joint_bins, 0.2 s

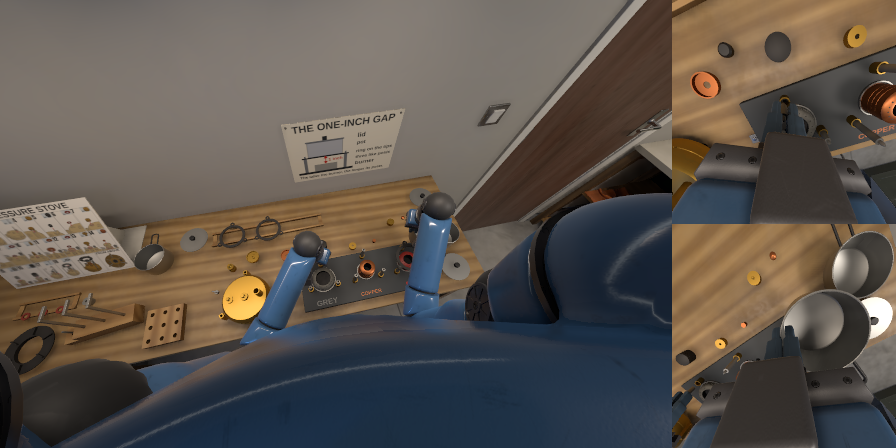R joints 25 -5 126 0 -107 0, 401 -362 165, 22 -10 -97, -41 -91 0, 5. L joints -37 -1 107 -1 -95 6, 391 -16 85, 16 -10 -98, -51 -86 1, 11. Torso joints 830. Base. Camera 95 -14 859, 48 -11 -87, -22 -98 0

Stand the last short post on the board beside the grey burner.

128 128 128 128 128 128 0 126 129 123 126 131 130 0 128 128 128 128
